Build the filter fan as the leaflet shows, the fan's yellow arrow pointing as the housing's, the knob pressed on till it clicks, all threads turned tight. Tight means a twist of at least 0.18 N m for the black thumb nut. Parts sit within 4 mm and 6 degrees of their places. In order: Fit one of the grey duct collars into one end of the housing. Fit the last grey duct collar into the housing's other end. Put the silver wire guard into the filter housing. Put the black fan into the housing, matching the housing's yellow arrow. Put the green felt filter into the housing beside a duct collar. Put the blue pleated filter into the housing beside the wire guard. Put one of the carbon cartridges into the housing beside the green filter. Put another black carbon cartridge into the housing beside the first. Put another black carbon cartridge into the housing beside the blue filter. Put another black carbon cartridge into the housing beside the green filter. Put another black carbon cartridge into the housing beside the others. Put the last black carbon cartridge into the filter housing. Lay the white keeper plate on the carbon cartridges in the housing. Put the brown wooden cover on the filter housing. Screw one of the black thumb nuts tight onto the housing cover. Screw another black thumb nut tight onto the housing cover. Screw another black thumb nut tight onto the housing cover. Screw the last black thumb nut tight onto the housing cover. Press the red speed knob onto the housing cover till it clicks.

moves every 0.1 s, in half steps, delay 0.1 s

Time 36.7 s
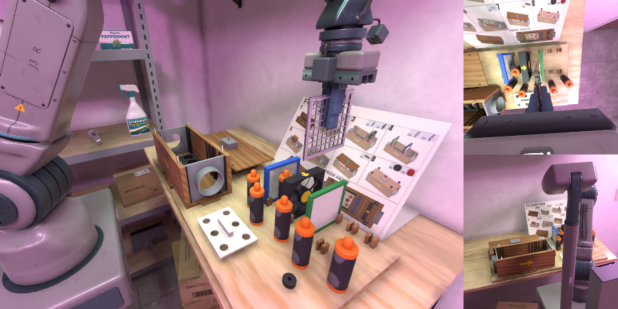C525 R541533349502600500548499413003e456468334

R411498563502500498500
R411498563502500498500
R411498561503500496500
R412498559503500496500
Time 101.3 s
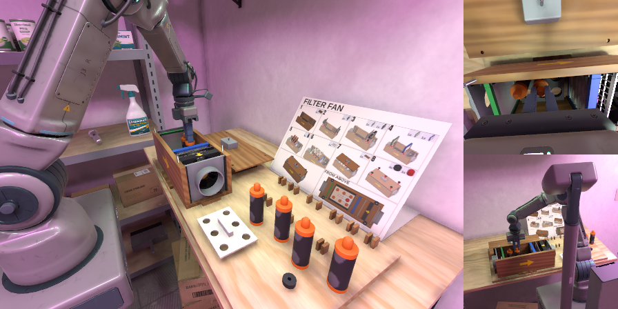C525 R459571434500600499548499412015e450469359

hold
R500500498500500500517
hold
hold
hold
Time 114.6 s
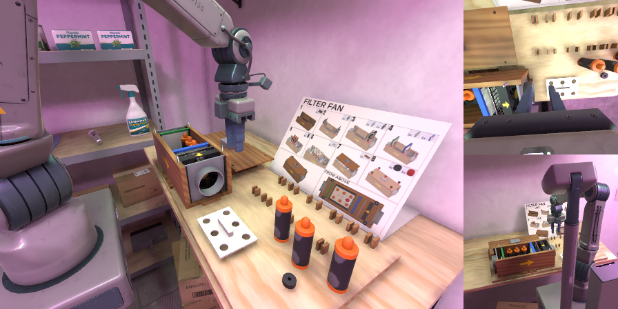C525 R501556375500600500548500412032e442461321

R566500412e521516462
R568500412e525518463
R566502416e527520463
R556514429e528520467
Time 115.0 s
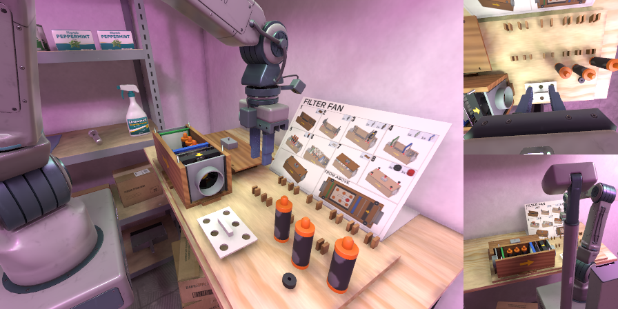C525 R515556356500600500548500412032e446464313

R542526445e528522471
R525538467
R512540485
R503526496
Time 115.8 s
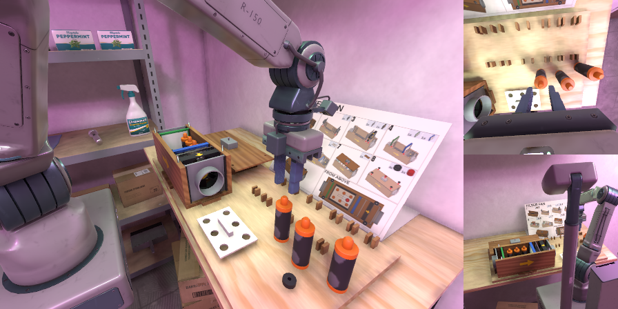C525 R525564343500600500548500412032e454470306

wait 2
R498512498
R498524498
R498532498
R498534500
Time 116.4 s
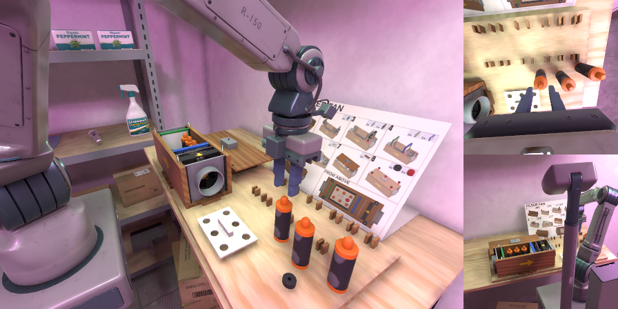C525 R524567343500600500548500412032e455470306

R500534500
R500528500
R500516500
hold
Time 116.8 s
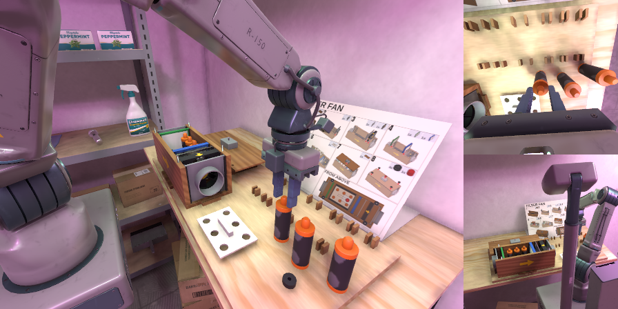C525 R524574343500600500548500412032e457472305

hold
R500500500
R500500500500500500468
hold
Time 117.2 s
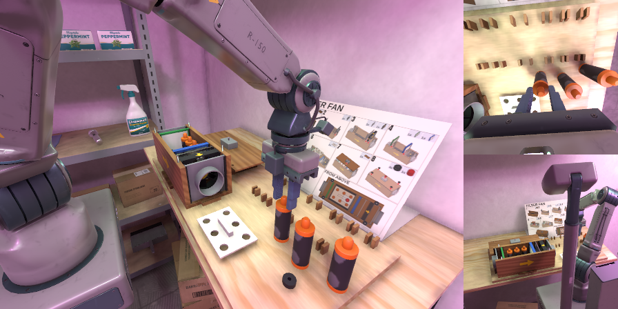C525 R524574343500600500548500412031e458472305

hold
hold
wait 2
R500480500
R500454500
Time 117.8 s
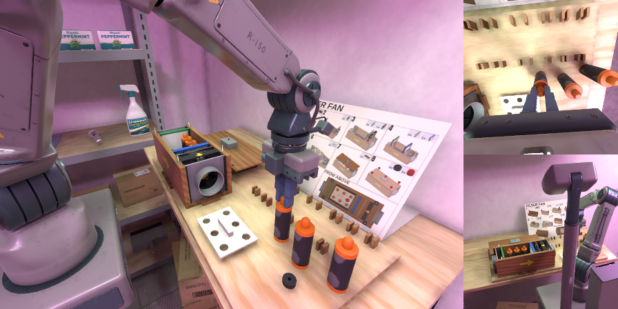C525 R524574343500600500548500412015e458472305

R500424500e467478504
R500404500e461476505
R500392498e458474511
R498390502e462476515
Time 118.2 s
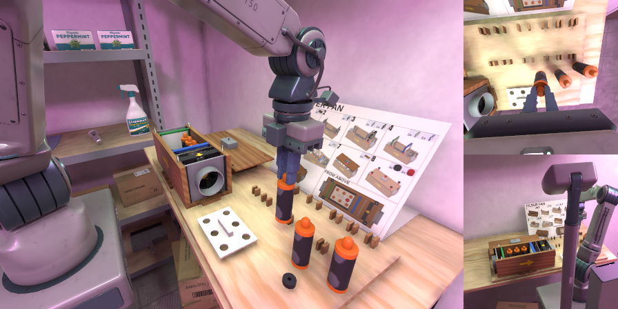C525 R524557343500600500548500412015e452468306

R493392509e465478518
R488402517e467480520
R472424533e468480526
R455448553498500502500
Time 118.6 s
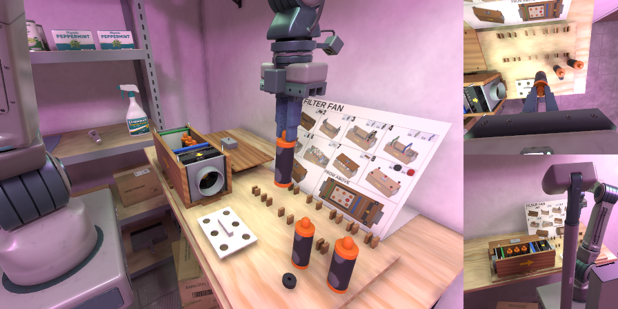C525 R522535345500600500548500412015e444463310

R441474569497500504500
R433492582497500504500
R429500583497500504500
R426500585499500504500
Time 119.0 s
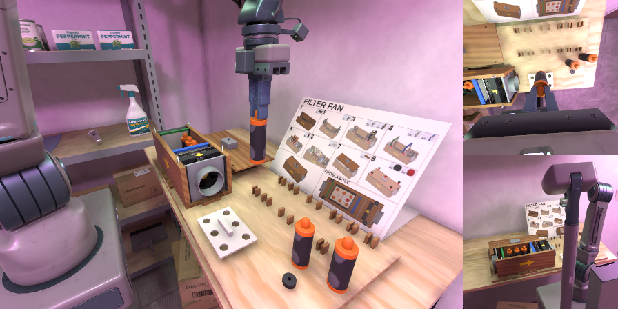C525 R510530361498600498548499412015e436459318

R426500585499500504500e476490529
R428500585499500504500e483494524
R429500583497500504500e487496524
R427500583e493498523
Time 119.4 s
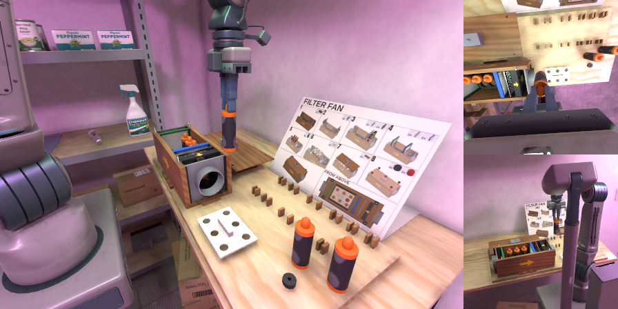C525 R494530379496600497548499412015e430457325

R426498585499500504500
R429498583499500504500
R431500584499500504500
R428500585499500504500
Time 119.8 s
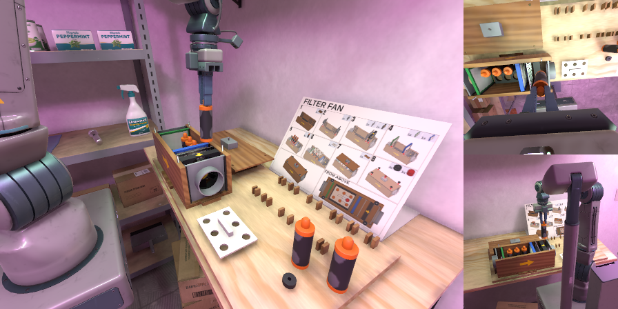C525 R479530396494600495548499412015e430457330

R428500585499500504500
R428500585499500504500e540514533
R428498585499500504500e543518540
R428498585499500504500e540520550
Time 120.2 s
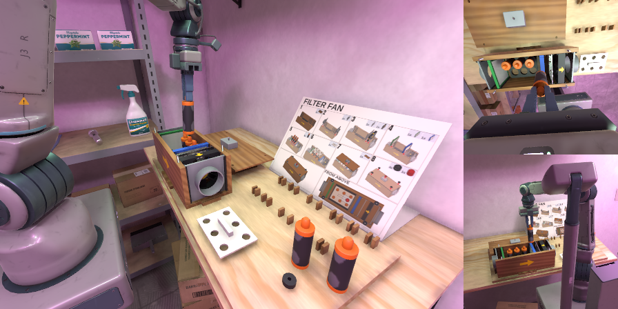C525 R464530415491599494548499412015e436459336

R427500583e533522559
R429502581499500504500
R438508573
R452516558500500502500
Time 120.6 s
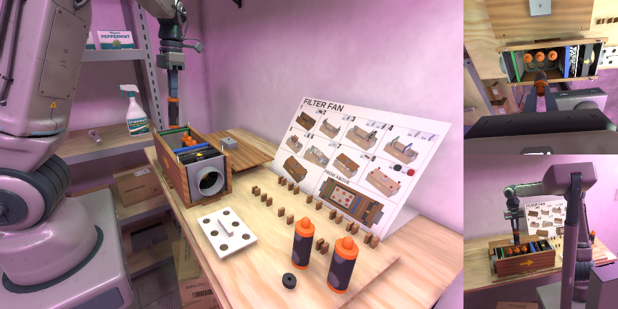C525 R449531432489599493548499412015e444463348

R469528536500500502500
R486534516
R496524503
hold
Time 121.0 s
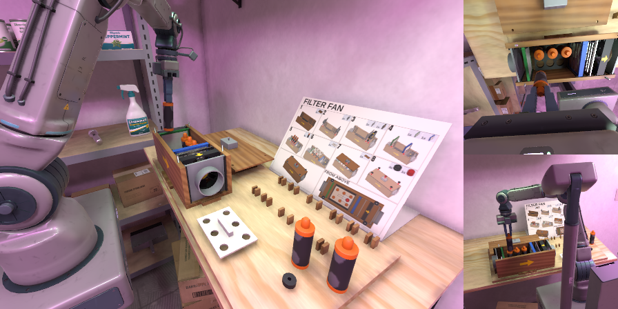C525 R443537439488599493548499412015e446467356

hold
hold
hold
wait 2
R502516500
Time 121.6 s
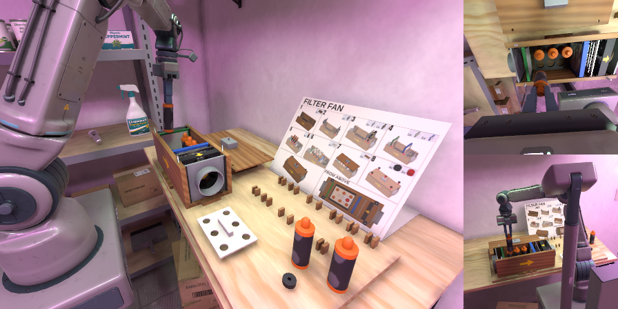C525 R443537439488599493548500412015e446467356

R502536500500500498500
R500562500e519512509
R500580498
R502588498
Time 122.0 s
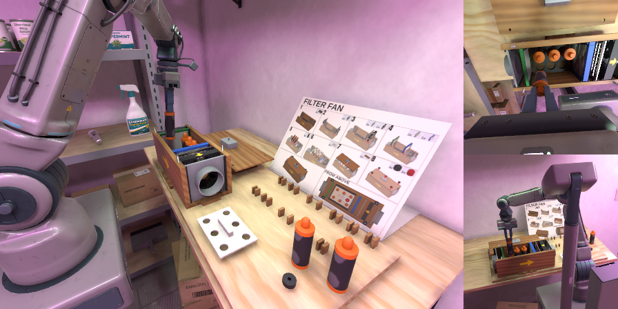C525 R443547439489599493548499412015e448468357

R500586500
R498570500
R500552500
R502534498
